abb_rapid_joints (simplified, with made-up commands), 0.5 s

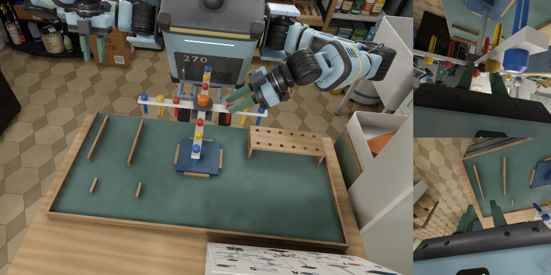R joints 159 77 -87 132 -67 106 -121, 346 -336 1131, 27 0 -96, 1 100 0, 33. L joints 130 55 -85 117 -59 48 -22, 470 85 1111, 15 -81 -57, 98 18 1, 33. Torso joints 391. Base. Camera 1061 30 1630, -66 -1 -75, -8 99 7
T_ROB_R: MoveAbsJ [159.0,76.9,-87.5,131.7,-66.9,106.0,-121.4], v10, fine, tool0;
T_ROB_R: g_MoveTo 33.4;
T_ROB_L: MoveAbsJ [130.2,55.1,-85.0,116.8,-58.8,47.6,-22.5], v10, fine, tool0;
T_ROB_L: g_MoveTo 33.2;
Set_torso [391.1];
Set_base [0.0,0.0,0.0];

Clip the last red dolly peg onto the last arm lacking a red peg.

T_ROB_R: MoveAbsJ [158.8,77.1,-87.7,131.9,-67.1,105.8,-121.5], v10, fine, tool0;
T_ROB_L: MoveAbsJ [134.2,60.4,-82.3,115.9,-54.0,53.8,-22.7], v150, fine, tool0;
Set_torso [392.5];
Set_base [0.0,-0.1,0.0];
